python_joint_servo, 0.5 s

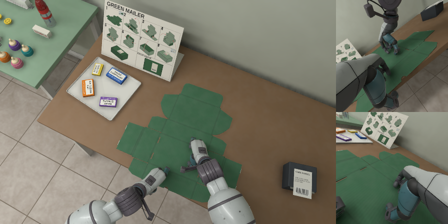R joints 42 35 -55 93 37 -51 37, 675 -77 11, -7 20 -98, 96 27 -1, 37, tips 23 19 141, 23 98 143, 8 54 93. L joints 8 19 -34 116 -4 -63 28, 511 14 7, 14 -5 -99, -96 25 -15, 37, tips 23 -19 142, 23 -98 143, 9 -54 93. Torso joints 562. Base. Camera 340 -93 1260, 37 14 -92, 37 -93 0
right.servo_j([0.736, 0.610, -0.961, 1.619, 0.642, -0.887, 0.643])
right.gripper.move(0.037)
right.move_thumb(0.023, 0.019, 0.141)
right.move_index(0.023, 0.098, 0.143)
right.move_middle(0.008, 0.054, 0.093)
left.servo_j([0.140, 0.328, -0.601, 2.021, -0.067, -1.095, 0.485])
left.gripper.move(0.037)
left.move_thumb(0.023, -0.019, 0.142)
left.move_index(0.023, -0.098, 0.143)
left.move_middle(0.009, -0.054, 0.093)
torso.move(0.562)
base.move(0.000, 0.000, 0.000)

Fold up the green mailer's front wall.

right.servo_j([0.729, 0.604, -0.963, 1.601, 0.629, -0.867, 0.642])
right.move_thumb(0.022, 0.019, 0.144)
right.move_index(0.022, 0.098, 0.145)
left.servo_j([0.172, 0.321, -0.598, 2.007, -0.049, -1.111, 0.473])
left.move_thumb(0.023, -0.018, 0.143)
left.move_index(0.023, -0.097, 0.144)
torso.move(0.560)
